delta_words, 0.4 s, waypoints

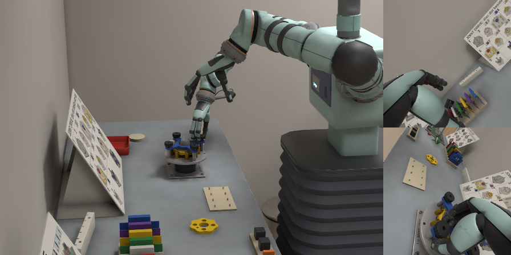R 34 744 1986, 1 100 1, -50 1 -87, 33, tips 13 17 104, 18 62 105, 3 62 105. L 44 455 1465, 0 100 0, 99 0 11, 81, tips 13 10 103, 18 -89 104, 3 -90 105. Base. Camera 859, 0 34 94, 100 0 0

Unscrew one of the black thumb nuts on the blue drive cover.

R right 2 near 2 cw 35 open 1t500500500m500499500 L right 0
